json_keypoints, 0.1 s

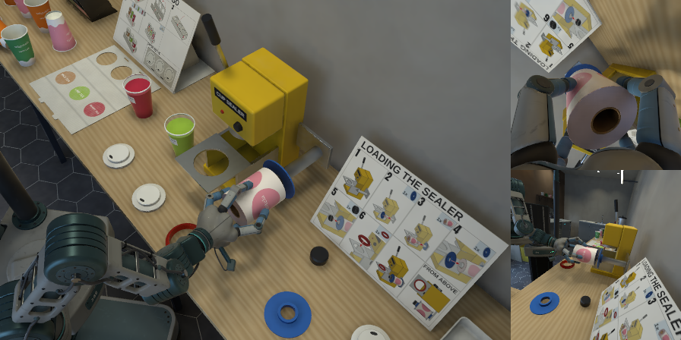R 517 230 174, 47 85 -24, -88 47 -6, 94, tips 0 -56 157, 59 0 157, 0 57 157, -55 0 157. Base. Camera 624 -417 1150, -8 61 -79, 99 14 1
{"arm": {"points": [460.4, 128.3, 203.0, 567.2, 203.1, 177.3, 466.6, 257.1, 170.7], "thumb": [0.0, -56.2, 157.0], "index": [59.0, 0.0, 157.1], "middle": [0.0, 57.1, 157.3], "ring": [-54.7, 0.0, 157.3]}, "base": [0.0, 0.0, 0.000]}

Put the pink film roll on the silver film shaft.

{"arm": {"points": [465.9, 137.1, 202.7, 566.6, 215.4, 178.0, 478.9, 262.7, 172.1], "thumb": [0.0, -23.8, 148.6], "index": [16.0, -3.0, 146.1], "middle": [-5.0, 12.1, 143.3], "ring": [-6.8, -3.0, 139.3]}}
